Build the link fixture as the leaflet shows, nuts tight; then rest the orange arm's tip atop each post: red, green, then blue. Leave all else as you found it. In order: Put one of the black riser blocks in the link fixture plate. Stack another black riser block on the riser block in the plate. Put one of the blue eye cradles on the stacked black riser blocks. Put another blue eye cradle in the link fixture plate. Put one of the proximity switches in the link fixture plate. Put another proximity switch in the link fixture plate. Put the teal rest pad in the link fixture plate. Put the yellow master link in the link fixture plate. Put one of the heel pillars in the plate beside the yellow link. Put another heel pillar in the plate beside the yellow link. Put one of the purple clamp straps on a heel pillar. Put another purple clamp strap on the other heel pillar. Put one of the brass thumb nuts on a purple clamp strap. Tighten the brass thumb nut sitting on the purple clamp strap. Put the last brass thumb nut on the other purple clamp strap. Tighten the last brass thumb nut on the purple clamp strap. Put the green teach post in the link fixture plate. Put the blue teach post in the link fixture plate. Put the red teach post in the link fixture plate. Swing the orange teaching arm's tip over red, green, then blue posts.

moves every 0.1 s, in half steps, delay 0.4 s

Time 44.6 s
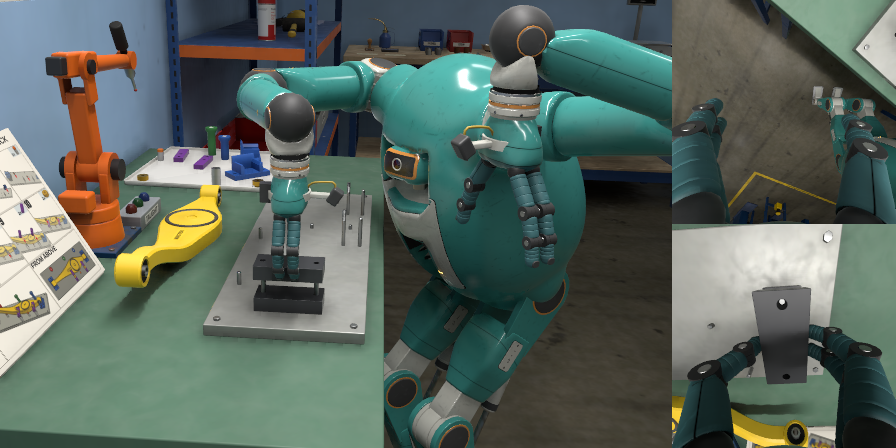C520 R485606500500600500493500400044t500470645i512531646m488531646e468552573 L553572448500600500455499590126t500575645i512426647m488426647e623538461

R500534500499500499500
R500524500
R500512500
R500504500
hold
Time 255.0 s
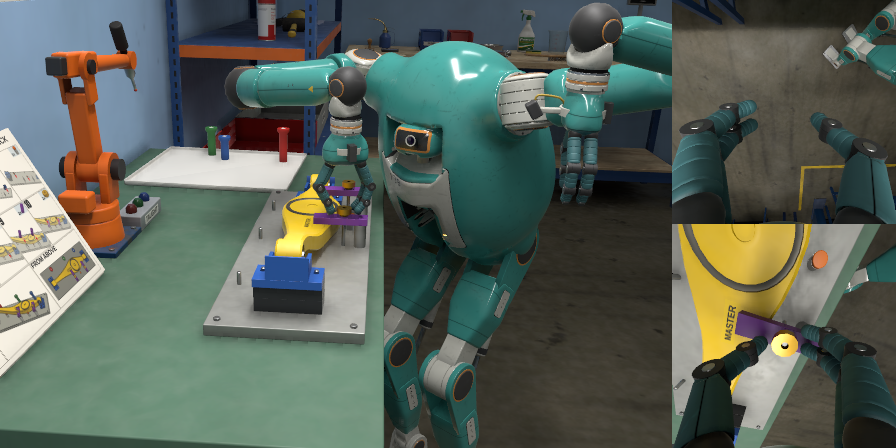C520 R508605568500600500591500541037t500473646i512527647m488526647e454557620 L593572501499600500513500599060t500539645i512462647m488462647e658532533

R500500497499390499500e500494500
R500500497499390499500
R501500499500392500500
R504500499500400500500
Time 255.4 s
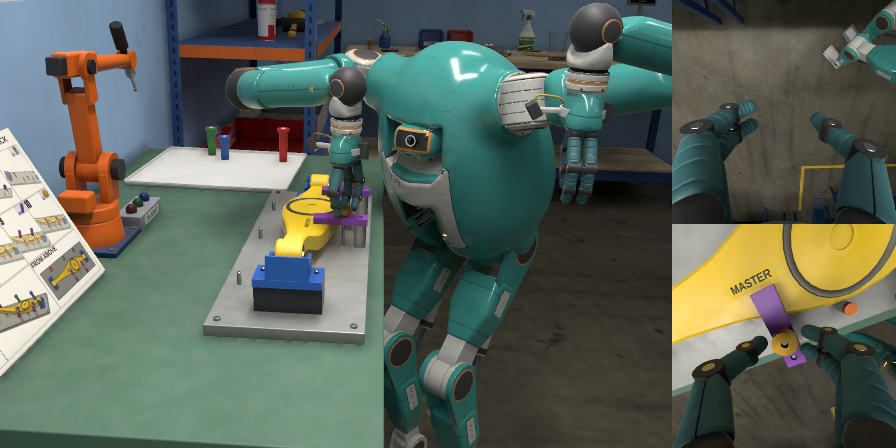C520 R508605568500600500532500595037t500473646i512527647m488526647e455558619 L593572501499600500513500599060t500539645i512462647m488462647e658532533

R503500500500438500500
R500500500500476500500
hold
hold
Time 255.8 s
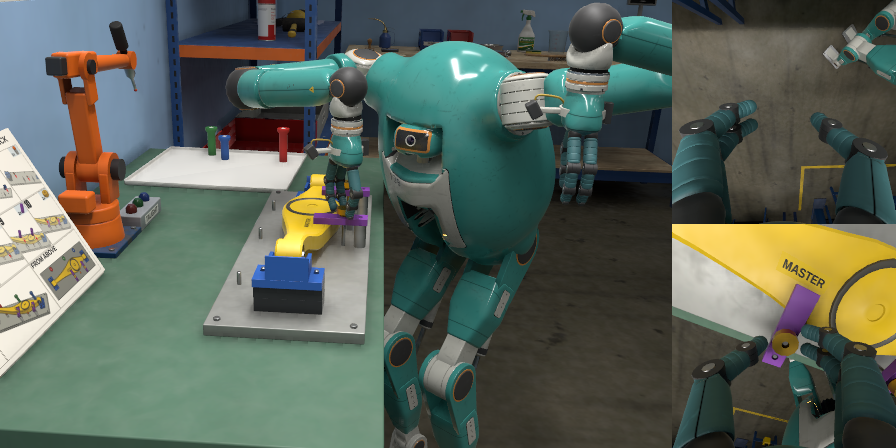C520 R508605567500600500452500588037t500473646i512527647m488526647e455557619 L593572501499600500513500599060t500539645i512462647m488462647e658532533

hold
hold
R500502500
hold
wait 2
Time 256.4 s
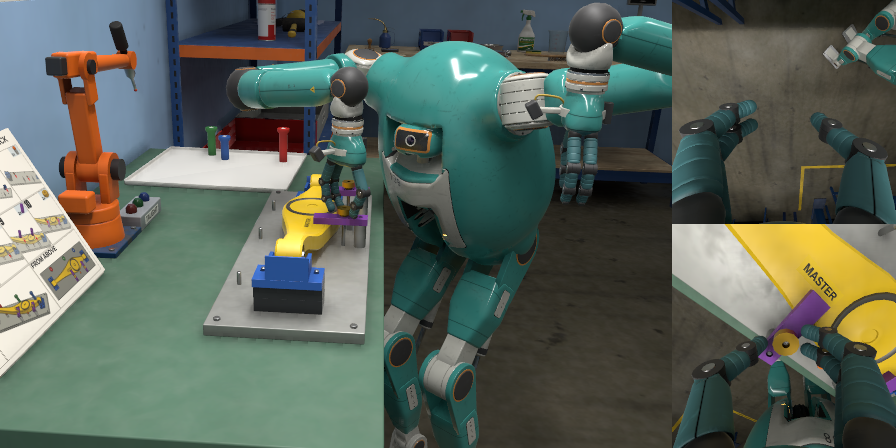C520 R508605567500600500436500577037t500473646i512527647m488526647e455557619 L593572501499600500513500599060t500539645i512462647m488462647e658532533

R500500500500506500500t500509500i500491500m500491500
R500500500500518500500t500512500i500487500m500488500
R499500501500554500500t500512500i500487500m500487500
R499500501500590500500t500502499i500499499m500498499
R499502501500608500500t500506496i500497497m500494496e497496503
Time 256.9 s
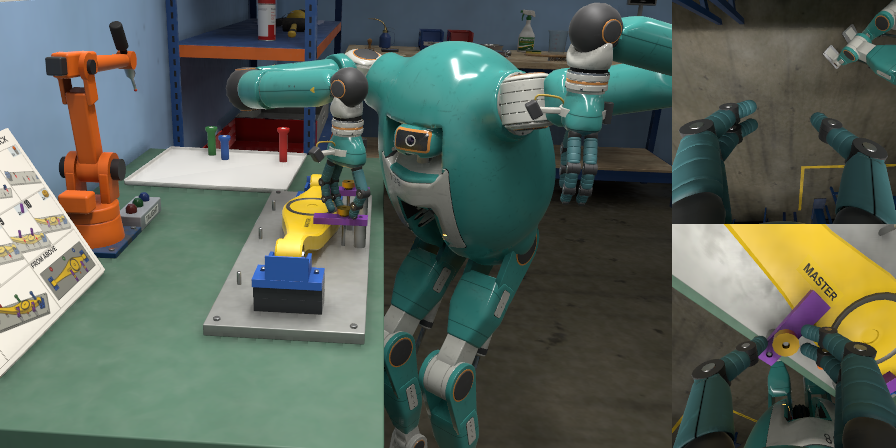C520 R508605567500600500436500577037t500473646i512527647m488526647e455558619 L593572501499600500513500599060t500539645i512462647m488462647e658532533

R499502501500610500500t500510494i500495496m500492495
R497500503501610501500t500511495
R497498503501608501500t500512495i500494498m500491497
R500498503499610501500t500513495i500493498m500489497
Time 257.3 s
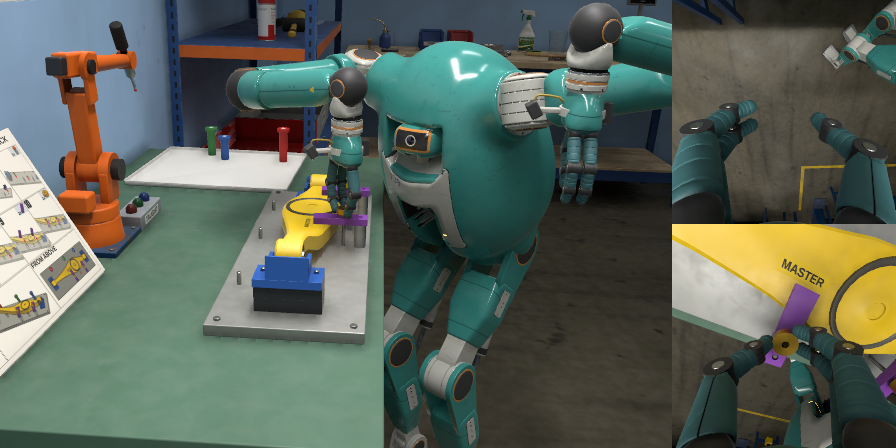C520 R508605567500600500471500596021t500480647i512517648m488520648e455558619 L593572501499600500513500599060t500539645i512462647m488462647e658532533

R499498504499610501500t500514495
R501498504501608501500i500492498m500488497e499494501
R501498504501608501500m500487496
R501498504500610500500
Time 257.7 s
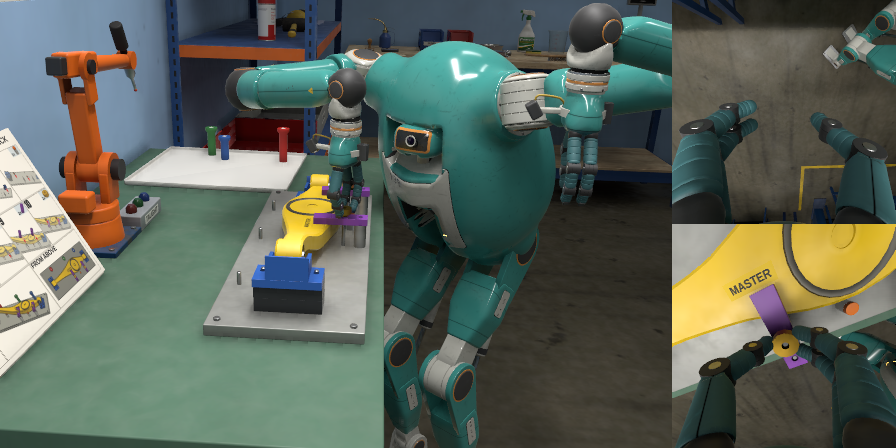C520 R508605568500600500551500586020t500481645i512517645m488520646e454558620 L593572501499600500513500599060t500539645i512462647m488462647e658533533

R501498504500610500500
R503498503501610501500
R504498504501610501500e500494497
R506498503500610500500
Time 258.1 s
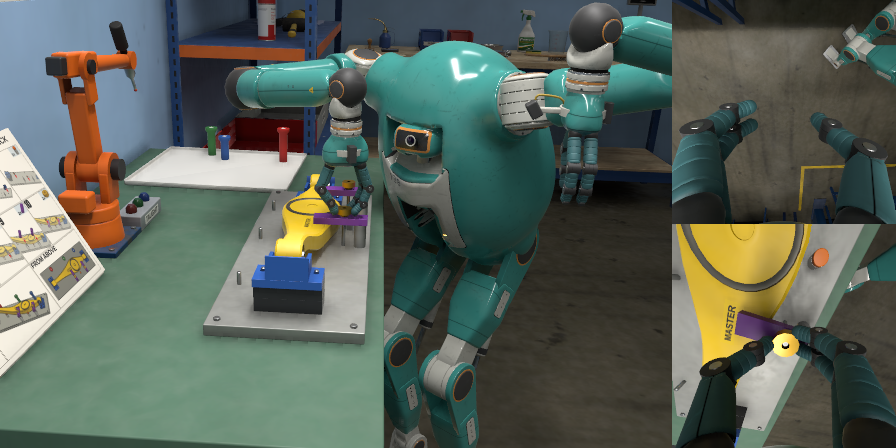C520 R508605568500600500598500520020t500481645i512516646m488519646e454557620 L593572501499600500513500599060t500539645i512462647m488462647e658532534

R504498501500610500500
R504498501501608501500
R506500500501608501500
R506500500499610501500
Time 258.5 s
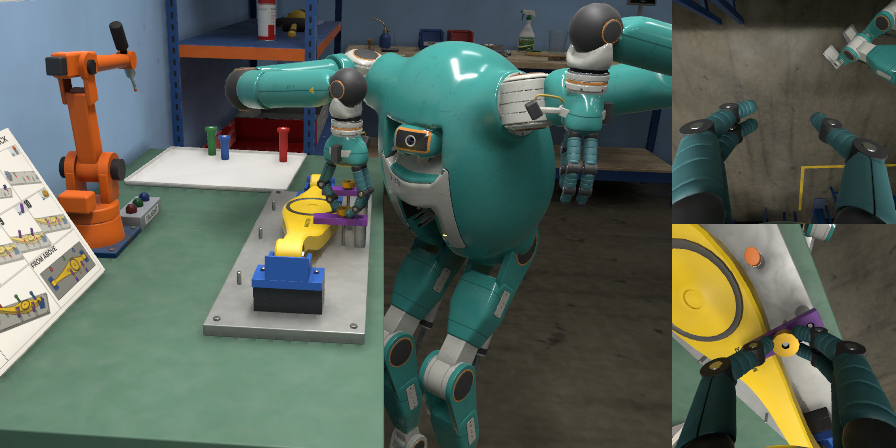C520 R508605568500600500581500441020t500482645i512517646m488520646e454557620 L593572501499600500513500599060t500539645i512462647m488462647e658533533

R504498499499608501500e501492499
R504498499500608500500
R503500497500610500500
R503500497500608500500
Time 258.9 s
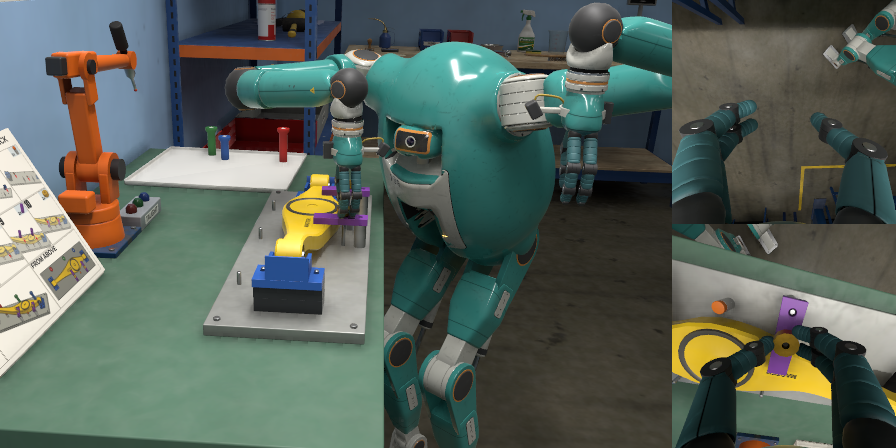C520 R508605568500600500510500401019t500482645i512517646m488520646e455557619 L593572501499600500513500599060t500539645i512462647m488462647e658533533

R503498497500608500500
R500498497500610500500e501494499
R500500497500610500500
R500500497500610500500t500512495i500493497m500489496
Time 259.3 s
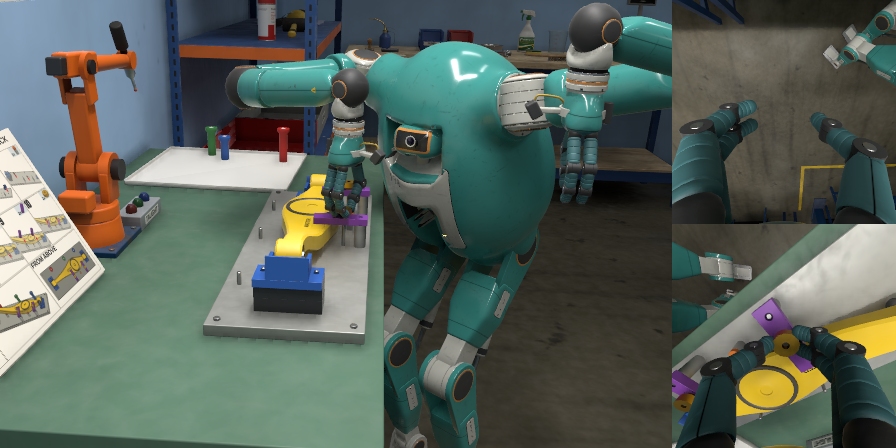C520 R509605568500600500433500426019t500482645i512517646m488520646e455557619 L593572501499600500513500599060t500539645i512462647m488462647e658533533

R499498499500602500500t500513495i500492497m500487496
R499498499500564500500t500514495i500491497
R500500500500522500500t500512496i500493498m500489496
Rt500509497i500495499m500490497
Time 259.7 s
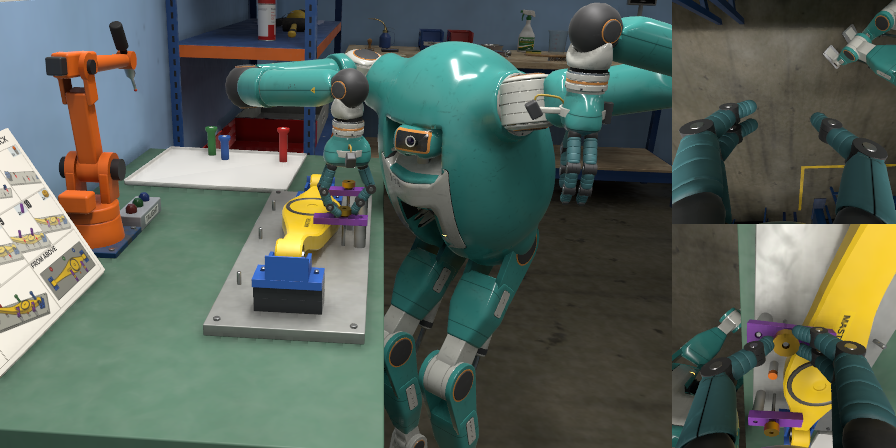C520 R509605567500600500400500499019t500482645i512517646m488520646e455556619 L593572501499600500513500599060t500539645i512462647m488462647e658533533

hold
Rt500507498i500496499m500493498
R500500500500494500500t500503499i500498499m500497499
R500500500500482500500t500499500i500501500m500501500
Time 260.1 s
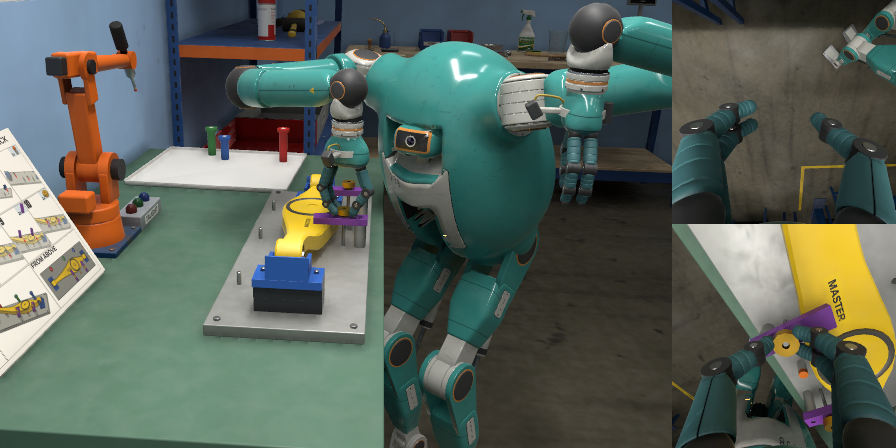C520 R508605567500600500412501547020t500482645i512517646m488520646e455557619 L593572501499600500513500599060t500539645i512462647m488462647e658533533

R503500500500446500500t500498500i500502500m500502500
R503500500500410500500t500497500i500503500m500503500e501494499
R501500501500392500500t500496500i500504500m500504500
R500500503500390500500t500494500i500507500m500505500
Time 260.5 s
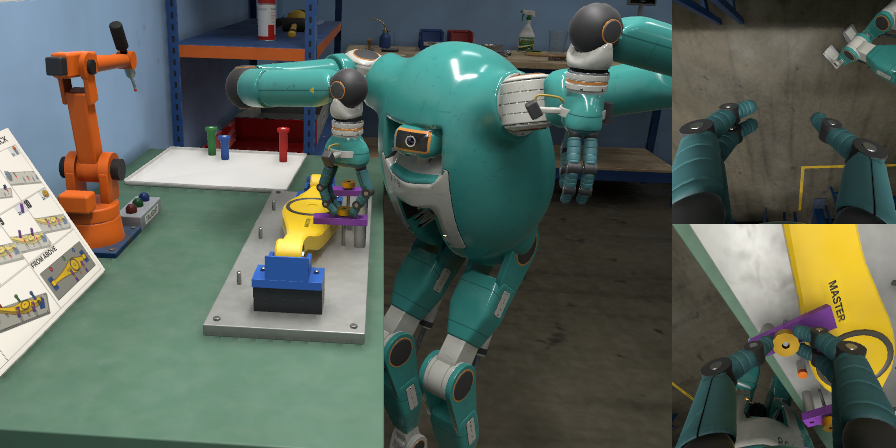C520 R508605567500600500410501543021t500481645i512518646m488520647e455557619 L593572501499600500513500599060t500539645i512462647m488462647e658533533

R501500504501390499500t500495500i500506500m500503500
R501500501501392499500i500504500
R501500501499390499500i500501500
R500500503499392499500t500499500
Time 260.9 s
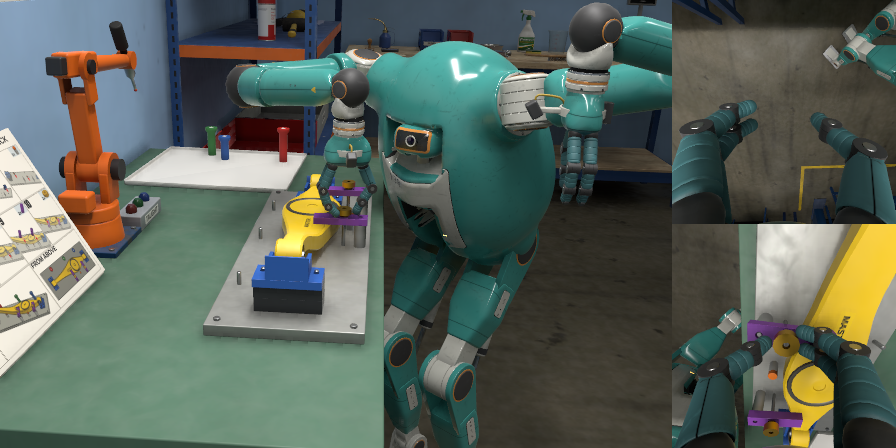C520 R509605567500600500403500477029t500477645i512522646m488524647e455556619 L593572501499600500513500599060t500539645i512462647m488462647e658533533

R497500503500392500500
R497500503501390499500e499494501
R499500501501390499500
R499500501500392500500
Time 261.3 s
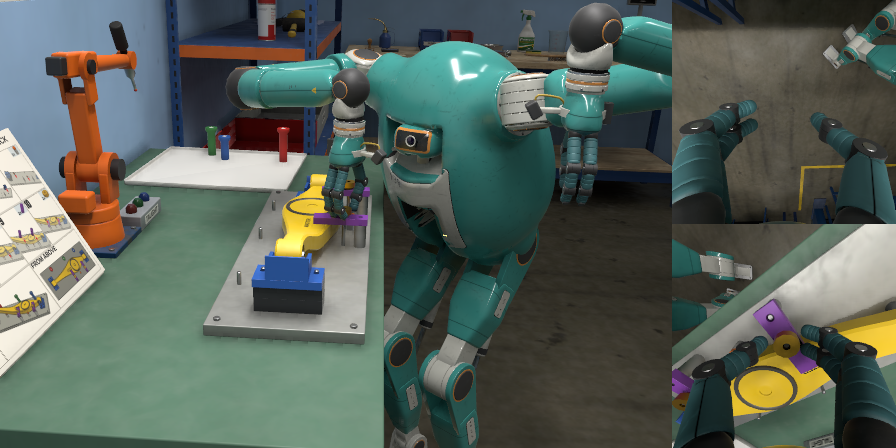C520 R509605568500600500451500413036t500473645i512526647m488526647e455557619 L593572501499600500513500599060t500539645i512462647m488462647e658533533

R499500501500392500500
R497500500500390497500
R497500500500390497500
R497500500500390500500
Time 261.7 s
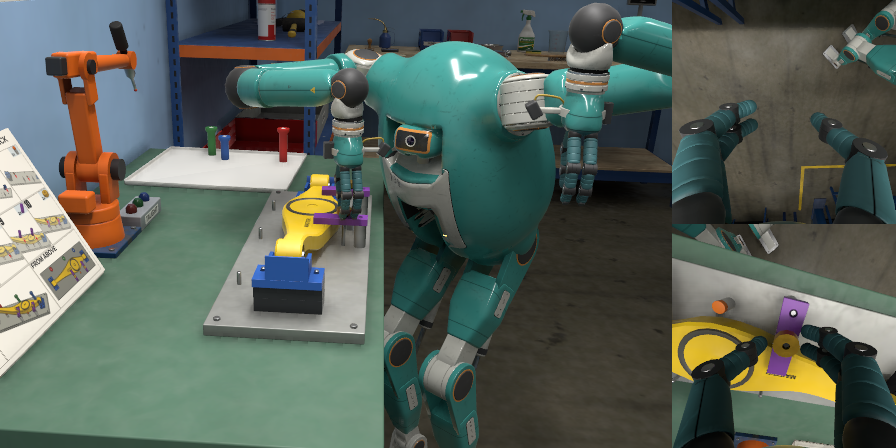C520 R509605568500600500532500405037t500473645i512526647m488526647e454557619 L593572501499600500513500599060t500539645i512462647m488462647e658533533

R499500499500390500500
R499500499500392500500e500494500
R497500497500392500500
R497500497500392500500
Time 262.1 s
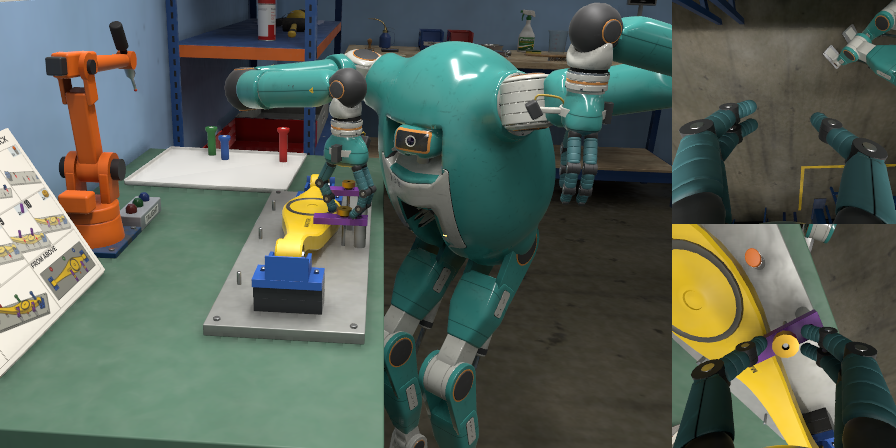C520 R508605569500600500592500460037t500473645i512526647m488526647e454558620 L593572501499600500513500599060t500539645i512462647m488462647e658533533

R500500497501390499500
R500500497500390497500
R500500497499390499500
R500500497500392500500
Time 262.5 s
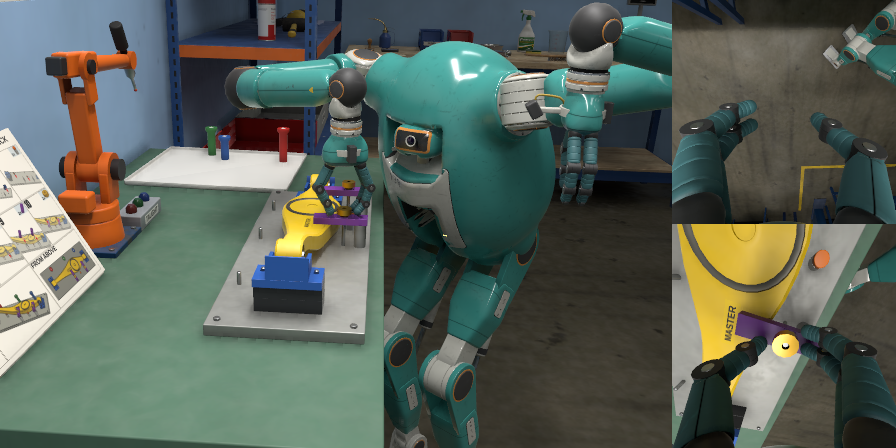C520 R507605568500600500592500540037t500473645i512526647m488526647e454557620 L593572501499600500513500599060t500539645i512462647m488462647e658533533

R503500497500392500500e501494496
R503500497500392500500
R503500500500392500500
R503498500499398499500
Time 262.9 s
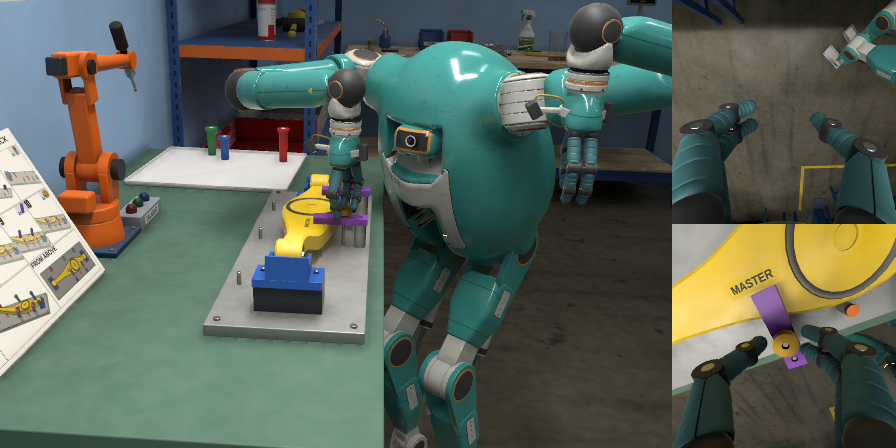C520 R507605567500600500531500595037t500473645i512526647m488526647e454558620 L593572501499600500513500599060t500539645i512462647m488462647e658533533

R500500500501436499500
R500500500500478500500
hold
R500500500
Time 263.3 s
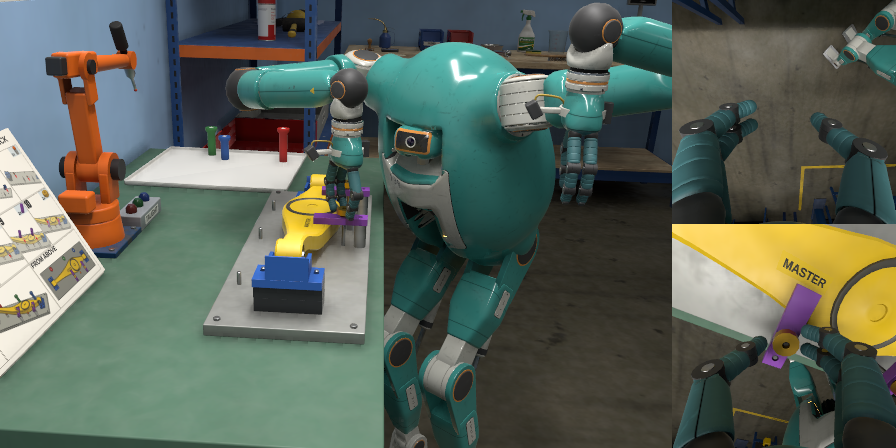C520 R508605567500600500452500587037t500473645i512526647m488526647e455558619 L593572501499600500513500599060t500539645i512462647m488462647e658533533

Rt500504500i500496500m500495500
R500500500500506500500t500512500i500488500m500487500
R500500500500518500500t500512500i500488500
R497500500500552500500t500506500i500495500m500496500
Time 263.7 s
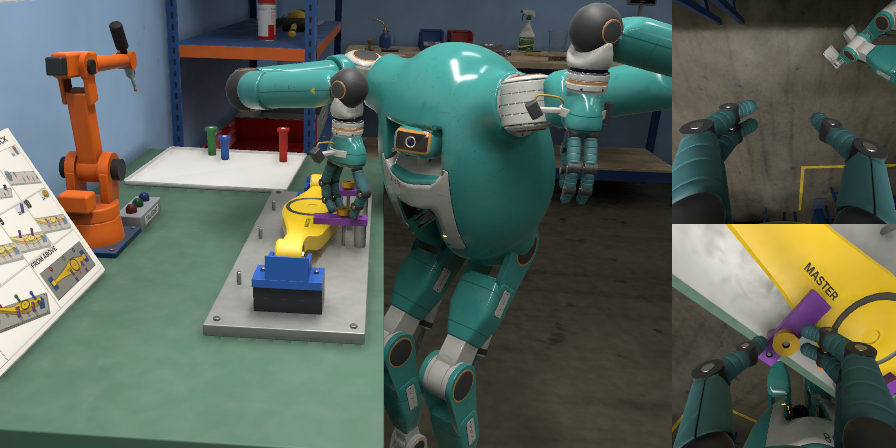C520 R508605567500600500436500577037t500473645i512526647m488526647e455558619 L593572501499600500513500599060t500539645i512462647m488462647e658533533

R497500500500586500500t500505497i500497498m500494497
R499502501500602500500t500516492i500490495m500486494e500496503
R499502501500604500500t500524487i500484492m500479490
R500500503500606500500t500521490i500487494m500481492
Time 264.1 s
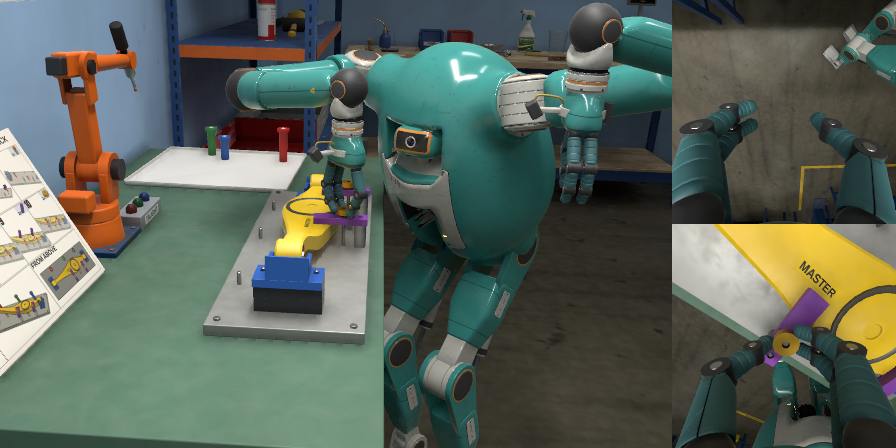C520 R508605567500600500445500583022t500480646i512519647m488520648e455558619 L593572501499600500513500599060t500539645i512462647m488462647e658533533

R500498503501604501500t500517493i500489497m500483494
R500498503501604501500t500518493i500489497m500482494
R500498503500606500500t500517493i500490497m500483494e499494501
R501498504499604501500t500520492i500488496m500481493
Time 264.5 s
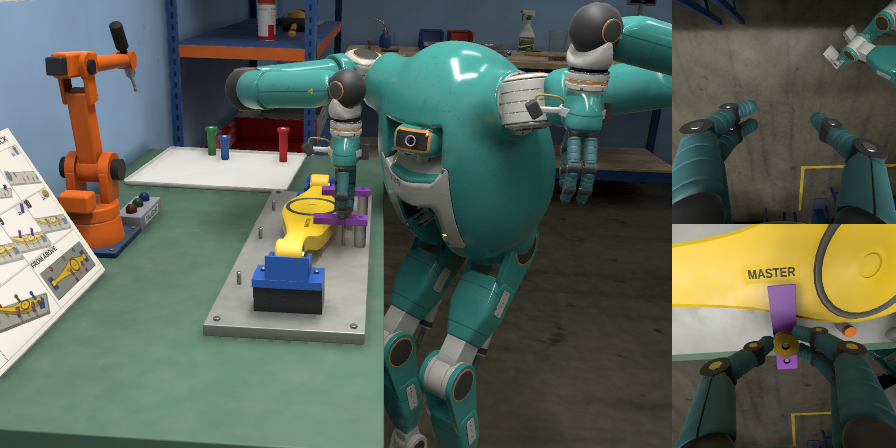C520 R507606567500600500519500598019t500482644i512516645m488519646e455558620 L593572501499600500513500599060t500539645i512462647m488462647e658532534

R503498503500604503500t500522490i500486495m500479492
R501500501500604500500t500525488i500484494m500478491
R501500501500604500500
R503498503500606500500t500519491i500489496m500482493
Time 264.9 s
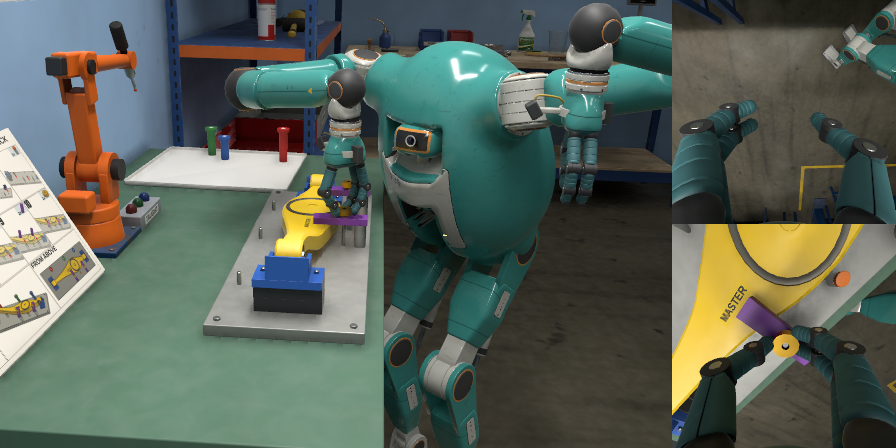C520 R507606568500600500583500555019t500481645i512516646m488519647e454558620 L593572501499600500513500599060t500539645i512462647m488462647e658532533

R504498501501606501500t500517493i500491497m500483494e500492497
R503500500501604501500t500520491i500489496m500481493
R503500500499606501500t500522490i500487495m500479492
R503498500499604501500t500525488i500485494m500477491
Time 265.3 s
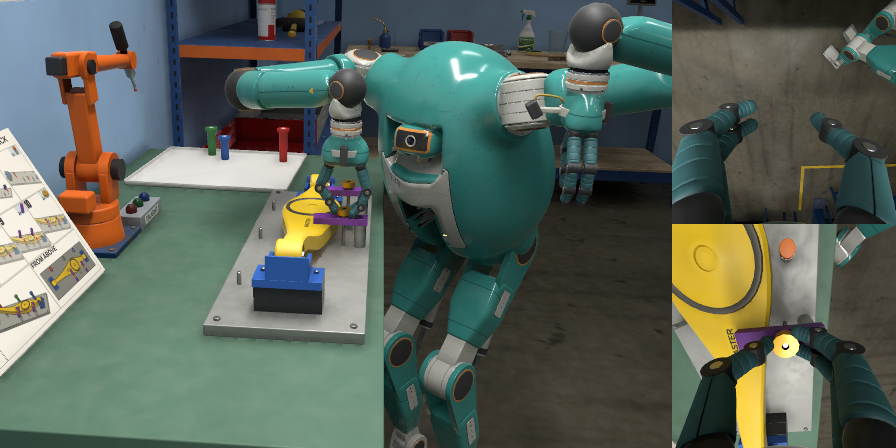C520 R508606568500600500598500479019t500482645i512516646m488519647e454558620 L593572501499600500513500599060t500539645i512462647m488462647e658533533

R503500500500606500500t500522490i500487495m500479492
R503500500501604501500t500521490m500480492
R503498500501604501500t500517493i500491497m500483494
R501500499500606500500t500518492i500490496m500482493e501494499
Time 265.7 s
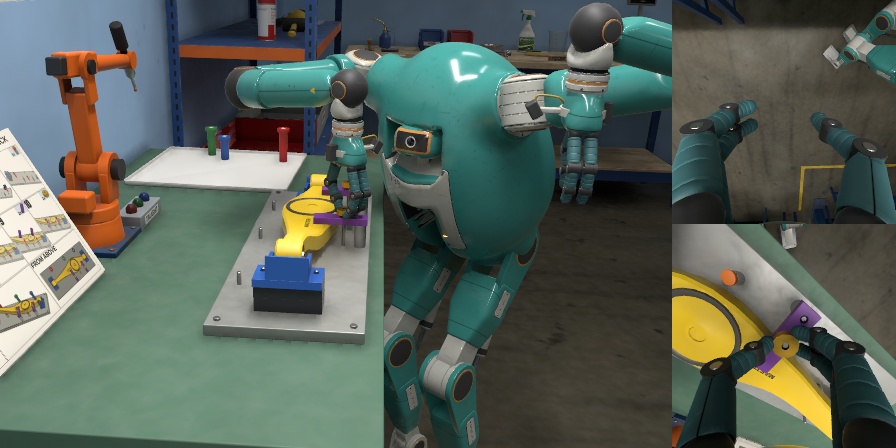C520 R508606568500600499553500415019t500482645i512516646m488519647e454557620 L593572501499600500513500599060t500539645i512462647m488462647e658533533

R501500499500606500500t500521491i500488495m500480492
R501500499500606500500t500523489i500485494m500478491
R501500499501604501500t500521491i500488495m500479492
R500500500501604501500t500523489i500486494m500477490
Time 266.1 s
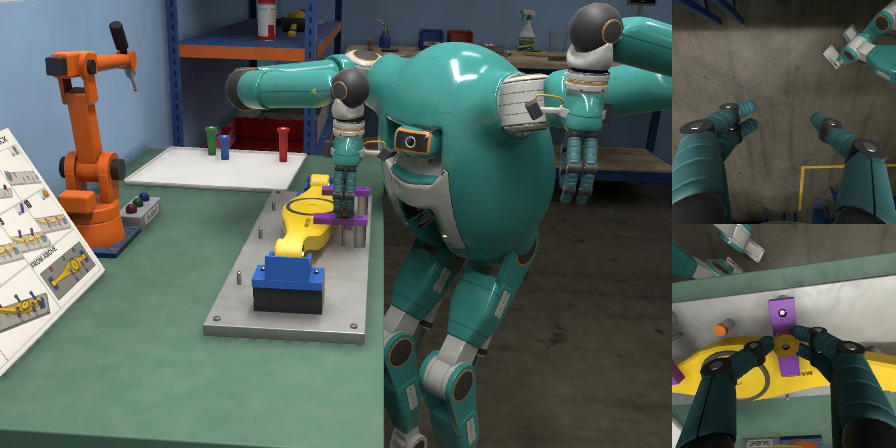C520 R509606568500600500477500403019t500482645i512516646m488519647e455558619 L593572501499600500513500599060t500539645i512462647m488462647e658533533

R500500500500598500500t500524488i500485494m500476489
R499500501500562500500i500487495m500474489
R499500501500524500500t500523489
hold
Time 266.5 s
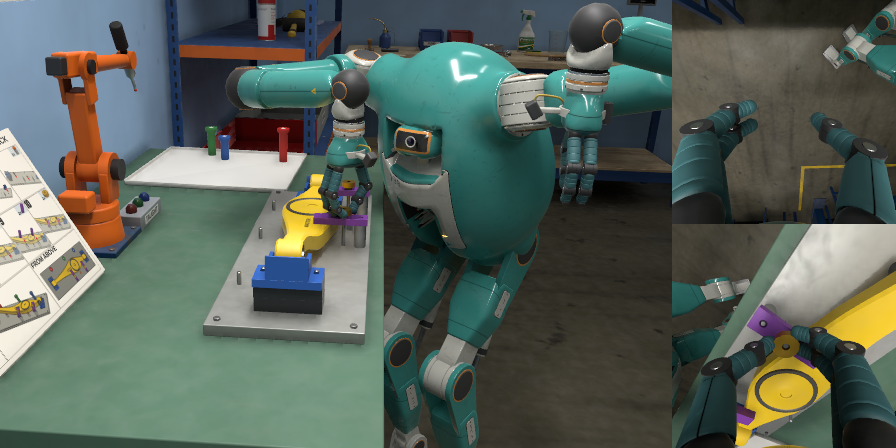C520 R509606567500600500414500449018t500483645i512515645m488520647e455557619 L593572501499600500513500599060t500539645i512462647m488462647e658533533

hold
R500498503t500518492i500491497m500480493
Rt500506498i500497499m500493498
R499496501t500499500i500501500m500501500
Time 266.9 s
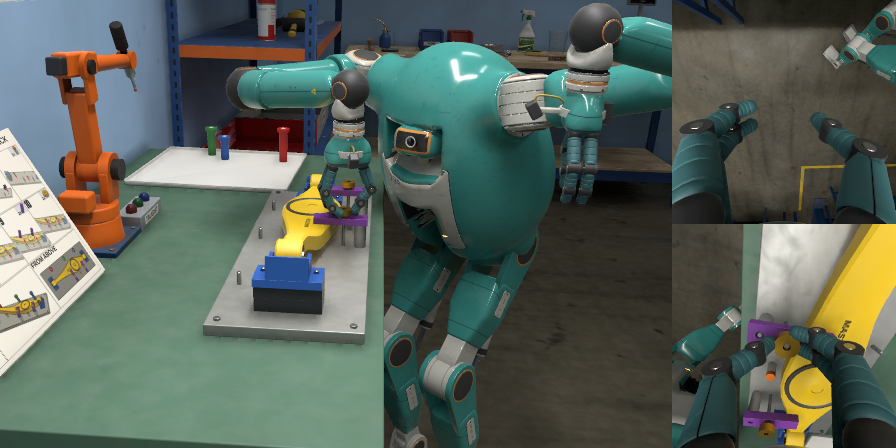C520 R509606567500600500401500483018t500483645i512514645m488521647e455557619 L593572501499600500513500599060t500539645i512462647m488462647e658533533

R497494503t500498500i500502500m500502500
R496486507t500497500i500503500m500502500
R492476514t500497500i500504500m500503500
R478470534500496500500t500488500i500512500m500509500
R460472559500494500500t500489500i500513500m500507499e463480556
R442482580500492500500i500510500
R431492598500492500500t500497500i500504500
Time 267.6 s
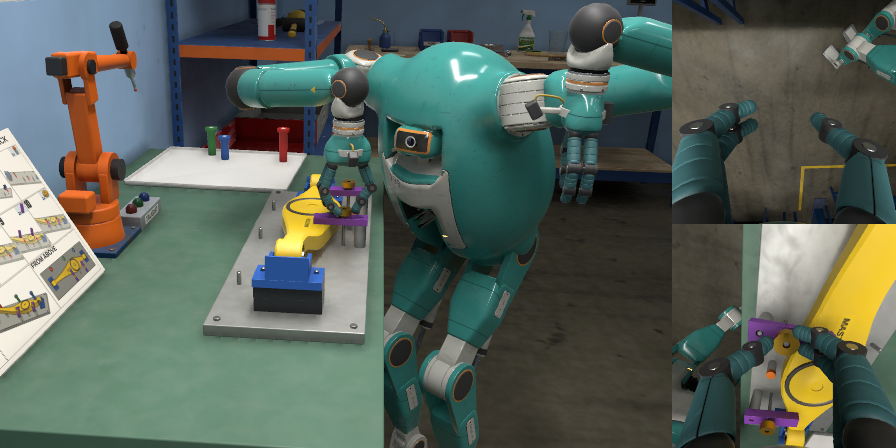C520 R509604567500600500401500484024t500480645i512518646m488523647e455557619 L593572501499600500513500599060t500539645i512462647m488462647e658533533

R427500608503492500500
R426500609503490500500
R427500608501490499500
R426500609501490499500
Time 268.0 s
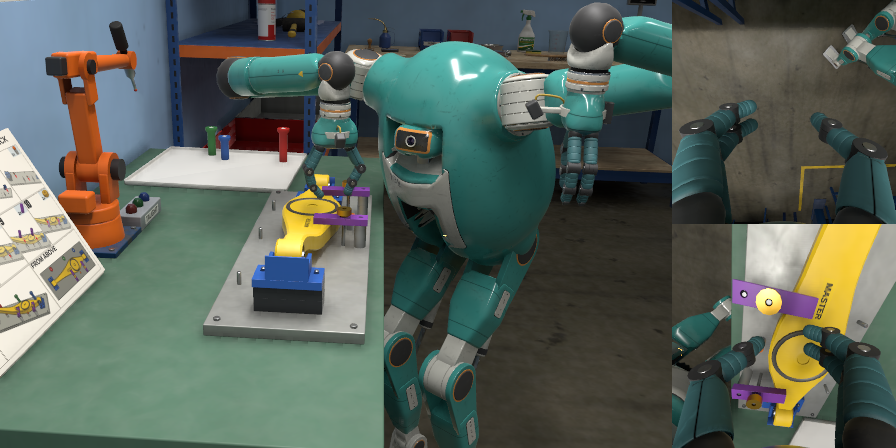C520 R500599579500600499402500480044t500469645i512530646m488530647e447553631 L593572501499600500513500599060t500539645i512462647m488462647e658533533

R427500608503490500500
R429500609501492501500
R427500610501492501500
R430500610501490499500
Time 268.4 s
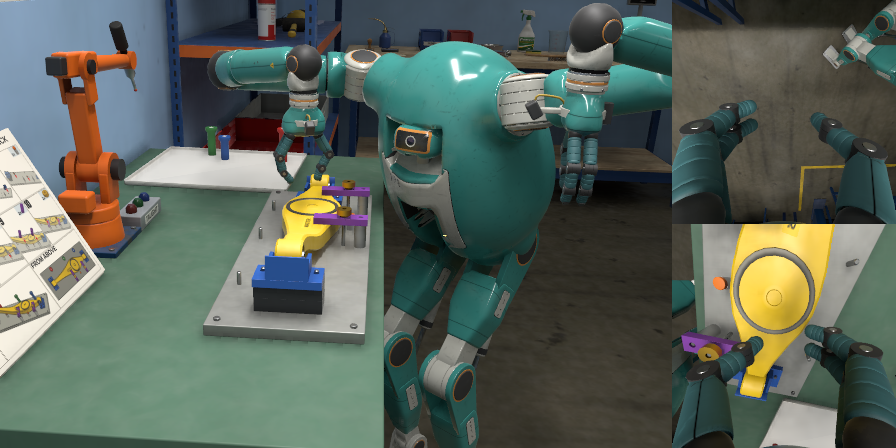C520 R484599603500600499404500474046t500468645i512531646m488531646e438553662 L593572501499600501513500599060t500539645i512462647m488462647e658533533

R433500610501490499500
R434500612501492501500
R436498613500492500500e619410584
R436498616500490500500e612428563
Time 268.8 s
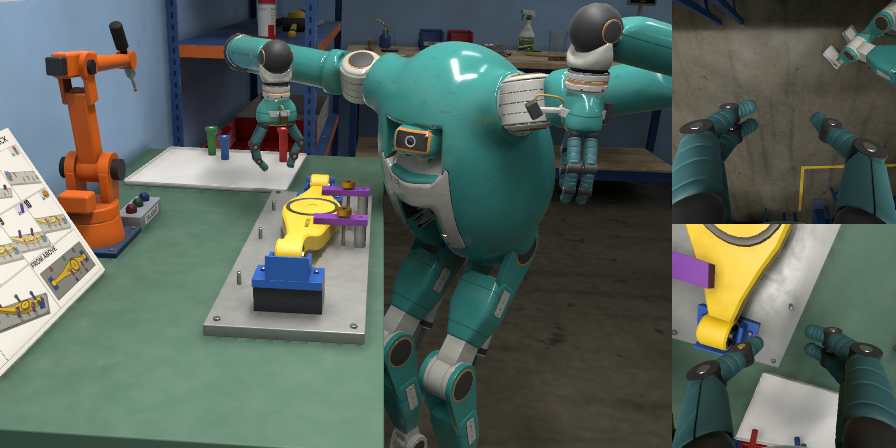C520 R468599628500600499406500467046t500468645i512531646m488531646e444545699 L593572501499600501513500599060t500539645i512462647m488462647e658533533

R437498614499490501500e597448543
R439500616501490501500e578464531
R439500616501490501500
R437500617500490500500
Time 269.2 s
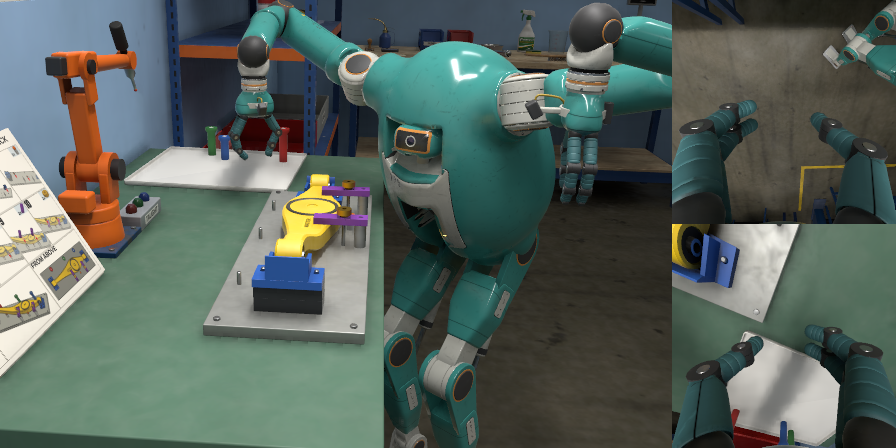C520 R453599653501600500408501461046t500468645i512531646m488531646e469525724 L593572501499600501513500599060t500539645i512462647m488462647e658533533

R440500617500490500500
R443500617501490501500
R447500618501490501500
R450500621501490501500e503514511
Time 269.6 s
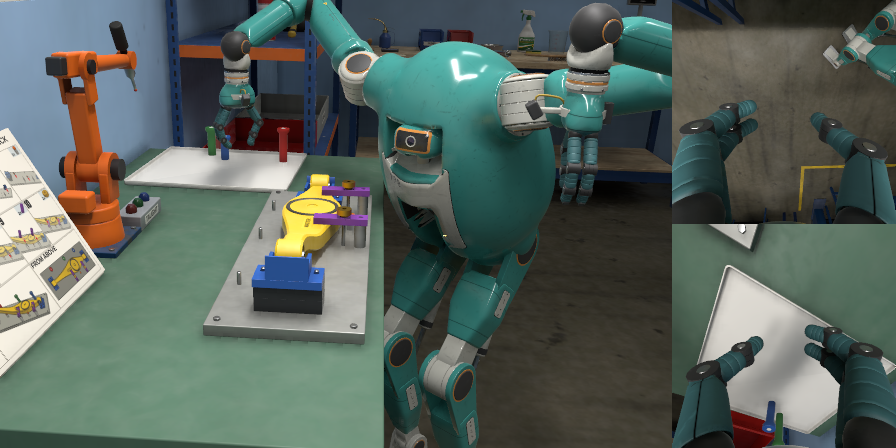C520 R439599679500600499411500454046t500468645i512531646m488531646e487516732 L593572501499600500513500599060t500539645i512462647m488462647e658533533

R454500623501490501500
R457500623501490501500
R460500622503490500500
R459500621501490499500
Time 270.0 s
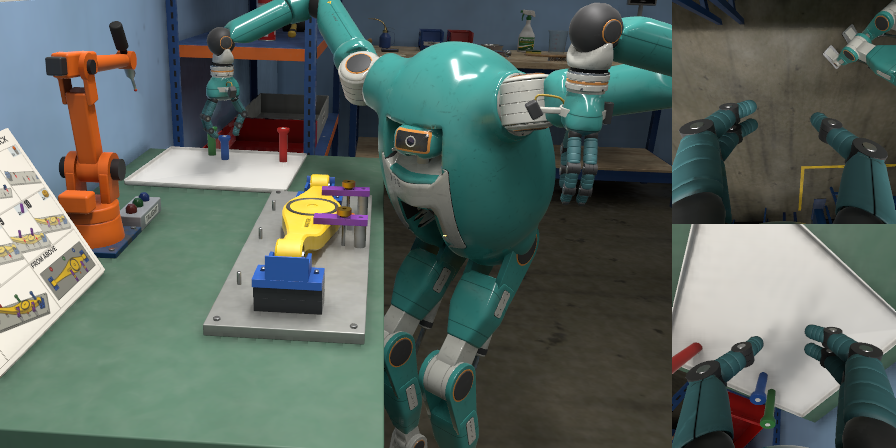C520 R427599705500600499415500448046t500468645i512531646m488531646e491516734 L593572501499600500513500599060t500539645i512462647m488462647e658533533

R460500614500490500500
R467500601501492501500
R477500573503494503500
R485500544
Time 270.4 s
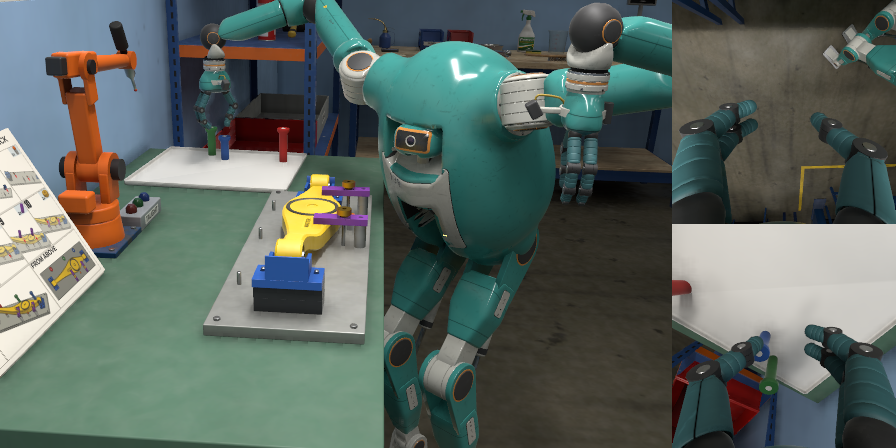C520 R417599733500600499419500442046t500468645i512531646m488531646e489520735 L593572501499600500513500599060t500539645i512462647m488462647e658533533

R492500520
hold
hold
hold
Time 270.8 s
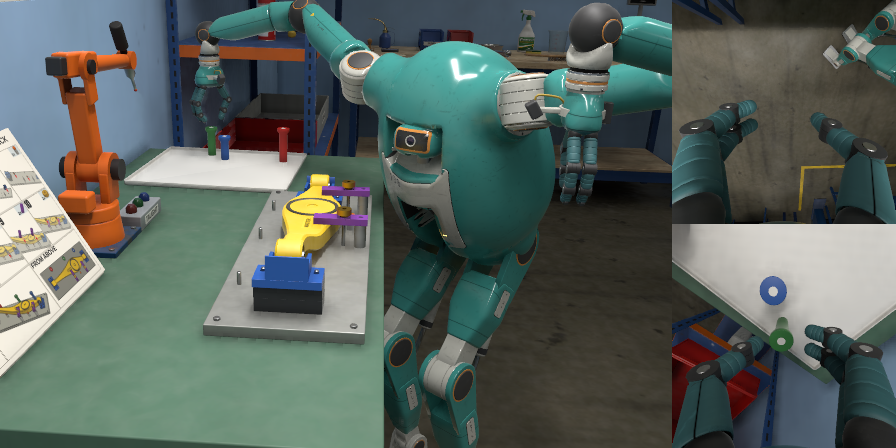C520 R410599754500600499422500437046t500468645i512531646m488531646e481526734 L593572501499600500513500599060t500539645i512462647m488462647e658533533

hold
R500526500
R500552503
R499562501
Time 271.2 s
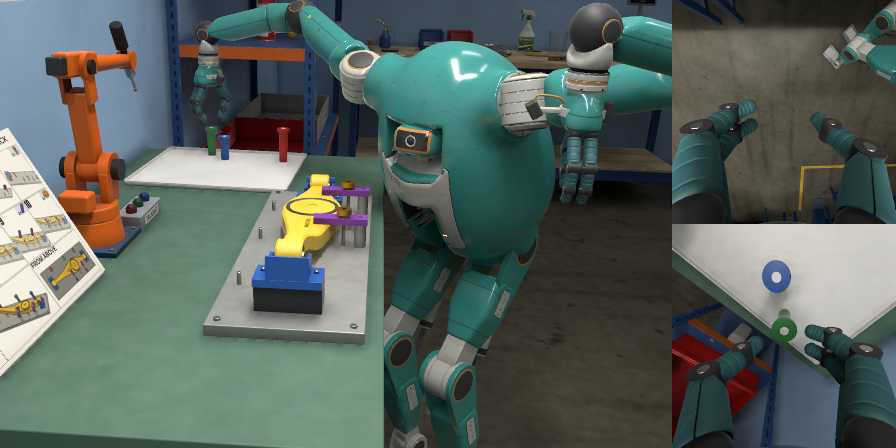C520 R409599757500600500422500437046t500468645i512531646m488531646e479527734 L593572501499600500513500599060t500539645i512462647m488462647e658533533

R500560500
R500556500
R501546501
R500528500
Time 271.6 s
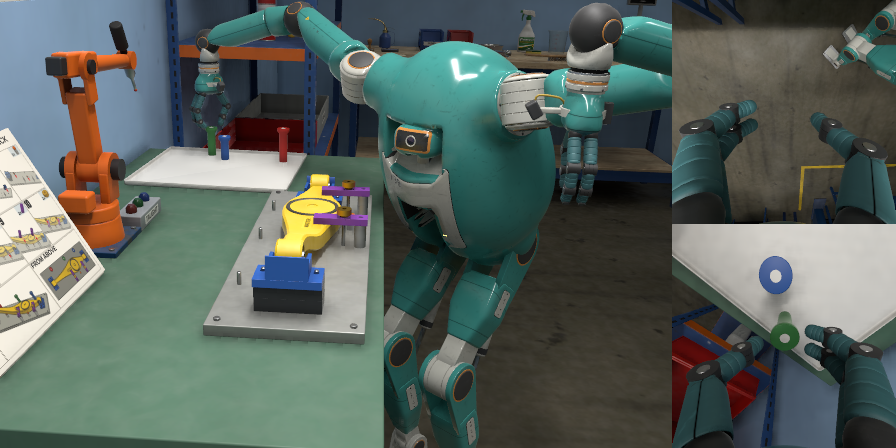C520 R409607757500600500422500437046t500468645i512531646m488531646e478528733 L593572501499600500513500599060t500539645i512462647m488462647e658533533

R500512500
hold
hold
R500500500t500504500i500497500m500496500
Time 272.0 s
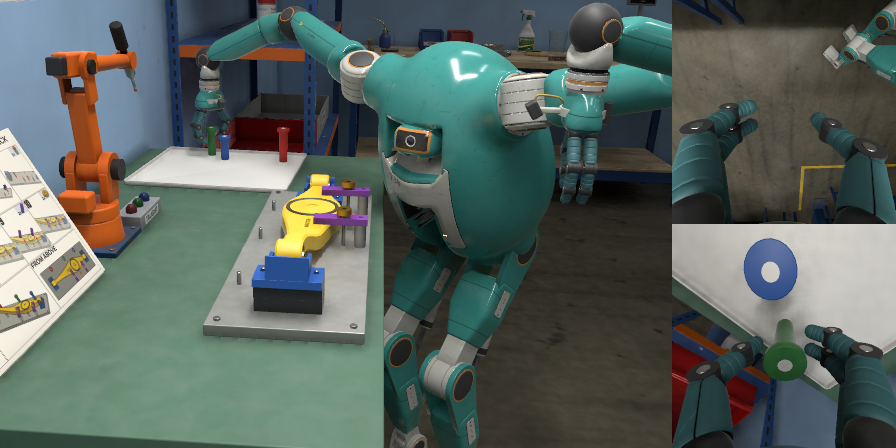C520 R409618757500600500422500437046t500468645i512531646m488531646e474531732 L593572501499600500513500599060t500539645i512462647m488462647e658533533

R500502500t500511500i500489500m500488500
Rt500511500
R500502500t500511500i500489500m500488500
Rt500511500i500489500m500488500
Rt500502500i500499500m500498500
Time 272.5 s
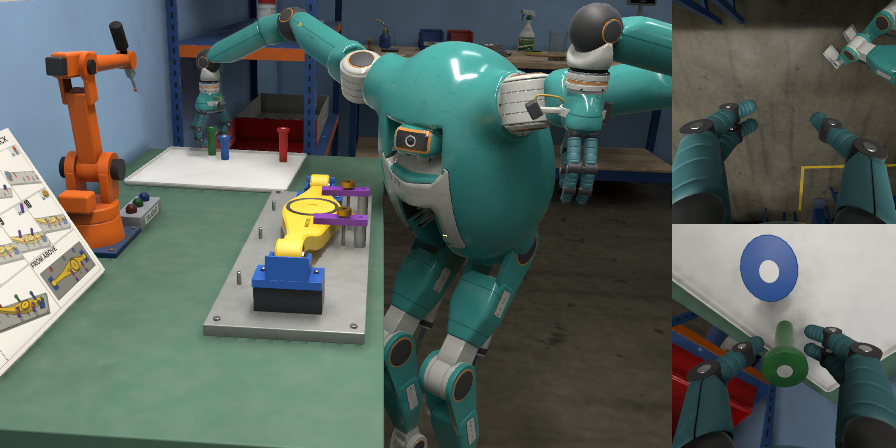C520 R409619757500600500422500437042t500470645i512529646m488529646e474531732 L593572501499600500513500599060t500539645i512462647m488462647e658533533

Rt500510496i500493498m500493497
Rt500519490i500486494m500486493
R500498500t500525487i500481492m500481491
R501480499t500523488m500482492
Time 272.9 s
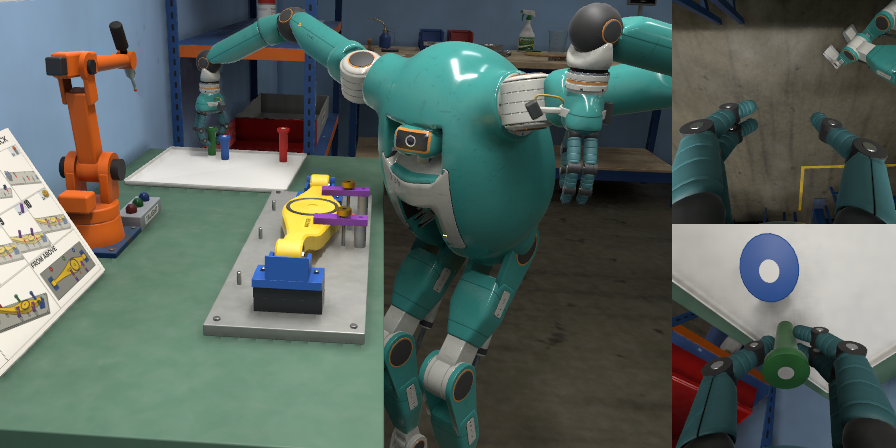C520 R409619757500600500422500437017t500483646i512517647m488516647e474531732 L593572501499600500513500599060t500539645i512462647m488462647e658533533

R503458497500498500500t500522489i500481492m500482492
R505426486499490499500
R508400469499482499500
R516404446500466500500
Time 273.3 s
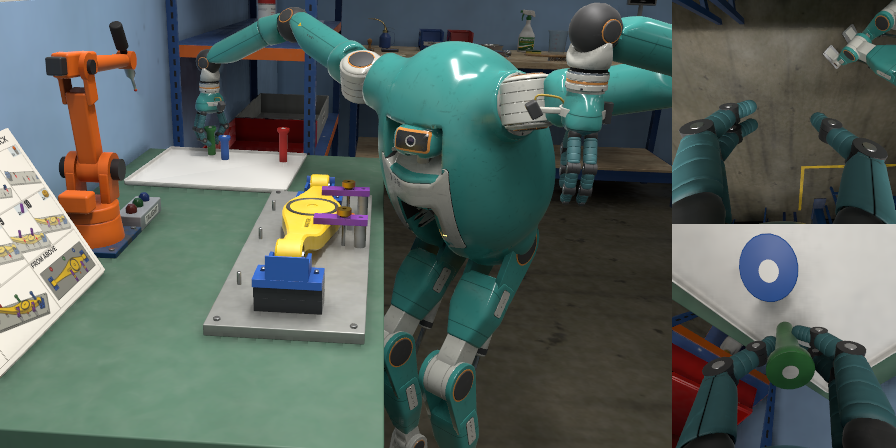C520 R409618757500600500423500437014t500485644i512516646m488515646e474531732 L593572501499600500513500599060t500539645i512462647m488462647e658533533

R524428420500450500500
R530458396499436499500e546482513
R534486380499426499500e536492512
R537502375499422499500e524496507
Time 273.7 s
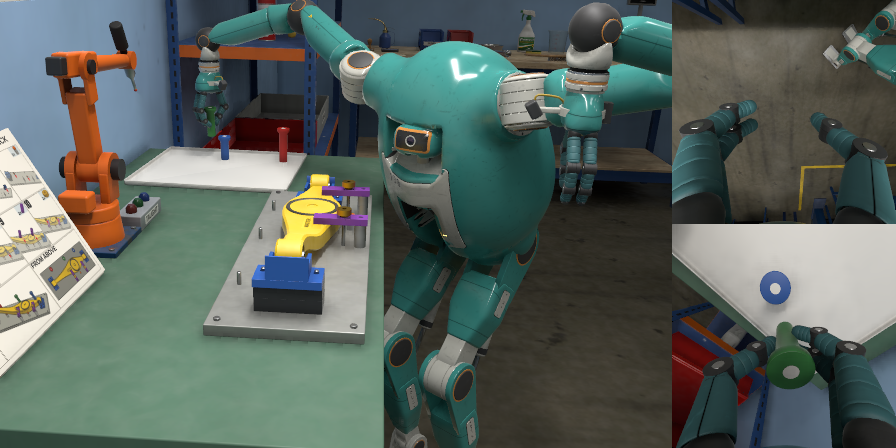C520 R411601752500600500430500429013t500485644i512516646m488515646e480526734 L593572501499600500513500599060t500539645i512462647m488462647e658533533

R540506372499422499500e513500504
R541508370499420499500
R540508372499420499500
R540508369497420497500
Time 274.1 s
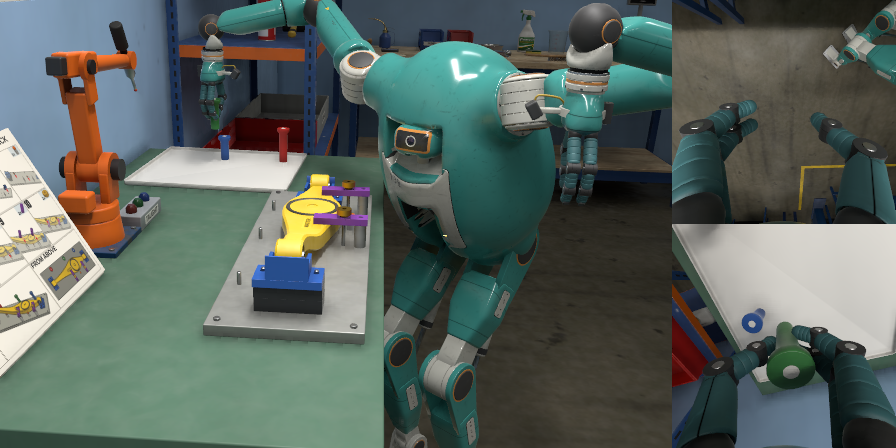C520 R418593728499600500474500404013t500485644i512516646m488515645e491521737 L593572501499600500513500599060t500539645i512462647m488462647e658533533

R540508369497420497500
R538508371499420499500
R538508371499420499500
R538508371499420499500
